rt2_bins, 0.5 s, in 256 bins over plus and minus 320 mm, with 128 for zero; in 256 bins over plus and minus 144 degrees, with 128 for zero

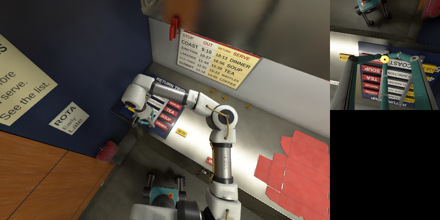R 501 122 69, 3 -13 -99, 74 67 -7, 23, tips 0 -18 199, 16 8 199, -15 9 199. Base. Camera 217 5 819, 45 5 -89, 10 -99 0

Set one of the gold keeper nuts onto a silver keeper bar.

0 128 128 128 128 128 128 243 128 128 128 128 128 128 128 128 128 128 128 128
